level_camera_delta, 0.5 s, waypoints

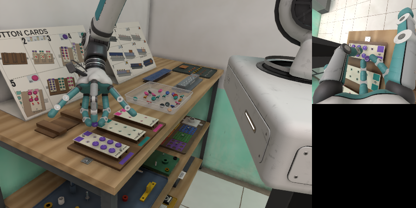R -145 312 560, 13 71 -69, -14 70 70, 27, tips 0 -19 145, 104 -34 137, 15 17 146, -15 17 146, -104 -34 137. Base. Camera 393, 3 41 91, 100 -8 0

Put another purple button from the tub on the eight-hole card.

R487521466498493500497t500500500i500500499m497499499r503499499l497499497
